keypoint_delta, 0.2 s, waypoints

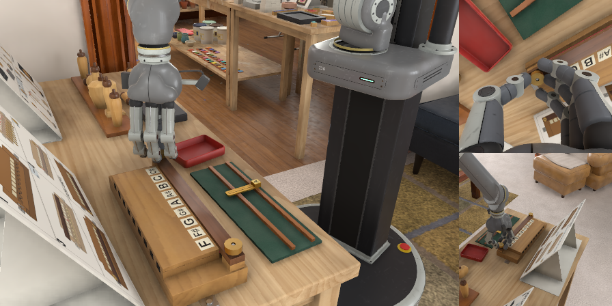R -138 398 756, -1 100 -7, -7 -7 -99, 20, tips 0 -19 175, 30 12 175, 0 24 179, -30 12 175. Camera 476, 1 48 88, 100 -1 0

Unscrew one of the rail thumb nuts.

R495500497496499485521501519t500512495i500500500m500485496r500500500
